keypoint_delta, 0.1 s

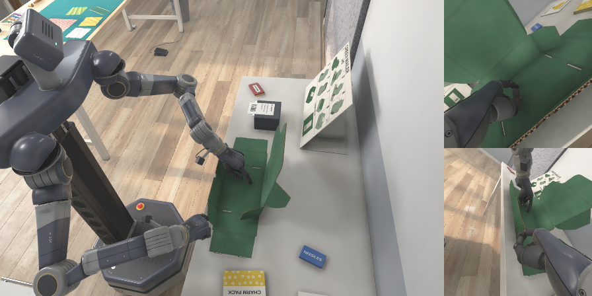R -160 937 459, 6 100 6, 63 -8 77, 0, tips 33 78 94, 29 109 122, 5 40 63, -10 37 59, -22 38 55. L -27 968 717, 5 100 -3, -94 6 34, 0, tips 33 -78 95, 29 -111 121, 6 -40 64, -10 -37 59, -22 -37 55. Base. Camera 973, -6 74 67, 100 8 0

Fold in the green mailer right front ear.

R531492502500499500501499500t500500500i500501500m500500500r500500500l500500500 L502512499487500507487502507t499501500i497522506m500500500r500500500l500500500 B500500500
